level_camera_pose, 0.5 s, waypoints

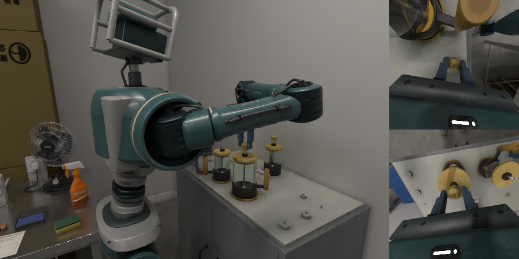R 187 264 837, 0 100 1, -55 -1 84, 35. L 20 451 1038, 2 99 -12, -99 0 -16, 26. Base. Camera 487, -1 23 97, 100 2 0
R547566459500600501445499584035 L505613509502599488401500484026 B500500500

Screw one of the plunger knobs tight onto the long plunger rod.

R547566459500600500408500539035 L505613509502599488401500484000
